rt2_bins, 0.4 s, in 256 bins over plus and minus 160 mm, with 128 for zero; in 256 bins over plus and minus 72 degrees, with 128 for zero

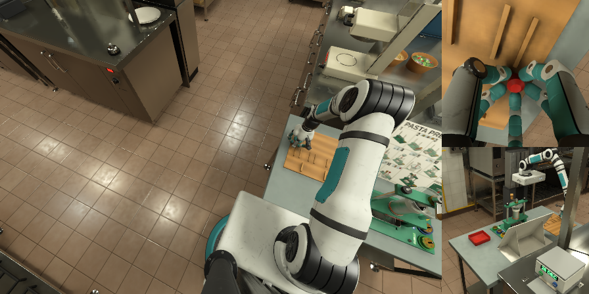R 629 25 24, 0 -1 -100, 54 84 -1, 27, tips 0 -22 145, 20 -6 144, 12 17 144, -13 17 144, -20 -7 144. Base. Camera 3 214 890, 43 19 -88, 41 -91 0

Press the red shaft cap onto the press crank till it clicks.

0 128 128 128 128 128 128 210 128 132 128 124 129 129 126 124 129 130 124 129 132 129 129 128 128 128
